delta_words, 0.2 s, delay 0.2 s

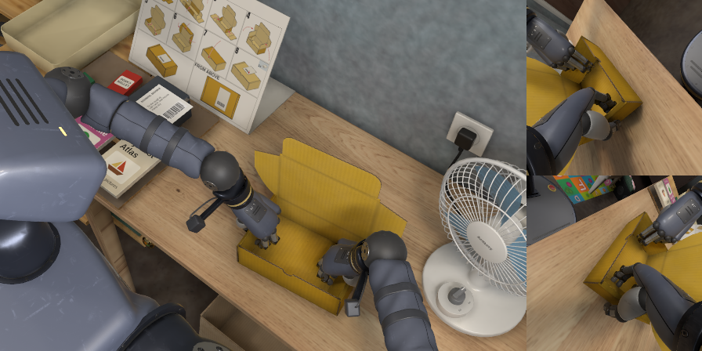R 176 1082 540, 33 94 5, -82 26 51, 44, tips 16 26 124, 24 86 125, 7 83 125, -10 40 66, -21 39 60. L -16 1082 656, -10 94 32, -83 -26 50, 9, tips 15 -42 122, 24 -66 124, 6 -66 124, -10 -43 56, -22 -42 51. Base. Camera 1116, 0 80 60, 100 -1 0

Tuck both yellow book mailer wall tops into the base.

R right 4 down 1 near 2 tipaway 0 close 4t499504500i500499500m500499500r499500500l500500500 L down 1 tipaway 0 close 8t503472486i497518494m500515493r500501501l500500500 B500500500
